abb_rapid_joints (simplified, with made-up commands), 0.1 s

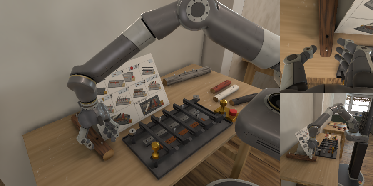R joints -36 54 15 72 -35 68 128, 540 466 74, 0 -4 -100, -5 -100 4, 63, tips 0 -44 176, 30 42 178, 0 42 178, -30 42 178. Torso joints 757. Base. Camera -3 698 644, 64 -54 -54, -67 -74 -6
MoveAbsJ [-35.9,53.7,14.9,72.3,-34.6,67.5,128.3], v10, fine, tool0;
g_MoveTo 62.8;
Set_thumb [0.0,-43.9,175.9];
Set_index [30.3,41.9,178.1];
Set_middle [0.0,42.2,178.4];
Set_ring [-30.3,41.7,178.2];
Set_torso [756.5];
Set_base [0.0,0.0,0.0];

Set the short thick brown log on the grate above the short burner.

MoveAbsJ [-34.9,55.0,16.7,72.6,-36.3,66.3,130.1], v80, fine, tool0;
Set_thumb [0.0,-44.5,176.0];
Set_index [30.3,42.2,178.2];
Set_middle [0.0,42.4,178.3];
Set_ring [-30.3,42.4,178.2];
Set_base [0.2,0.0,0.0];
